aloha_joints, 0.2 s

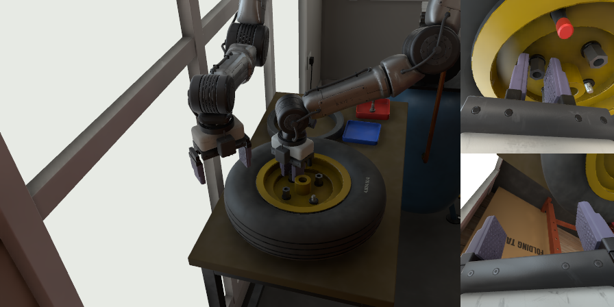R joints 21 4 -7 83 6 -103 -38, 522 -220 265, 0 0 -100, -70 71 0, 94. L joints 25 -7 -78 60 25 -73 43, 321 -119 111, 0 0 -100, 45 90 0, 24. Torso joints 658. Camera 1198 94 837, -74 -32 -59, -33 94 -10
[0.442, -0.114, -1.362, 1.041, 0.430, -1.275, 0.750, 0.25, 0.358, 0.069, -0.130, 1.445, 0.113, -1.792, -0.659, 1.00, 0.658]

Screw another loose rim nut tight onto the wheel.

[0.437, -0.112, -1.358, 1.046, 0.422, -1.274, 0.770, 0.00, 0.358, 0.069, -0.130, 1.445, 0.113, -1.791, -0.659, 1.00, 0.658]
